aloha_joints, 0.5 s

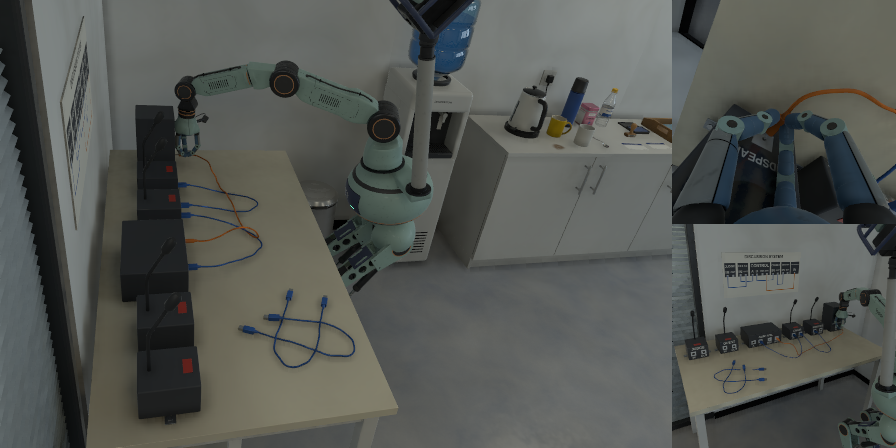R joints 20 58 43 4 68 -116, 622 -234 800, 1 -1 -100, -9 100 -1, 5, tips 0 -14 147, 6 6 143, -6 7 144. Torso joints 190. Base. Camera 838 1740 1821, -34 -77 -54, -94 31 14
[0.347, 1.014, 0.749, 0.065, 1.195, -2.030, 0.04, 0.000, -0.014, 0.147, 0.006, 0.006, 0.143, -0.006, 0.007, 0.144, 0.190, 0.000, 0.000, 0.000]

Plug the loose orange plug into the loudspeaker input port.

[0.357, 0.929, 0.930, 0.120, 0.995, -2.066, 0.00, 0.000, 0.003, 0.138, -0.005, -0.002, 0.135, 0.007, -0.004, 0.135, 0.190, 0.000, 0.000, 0.000]
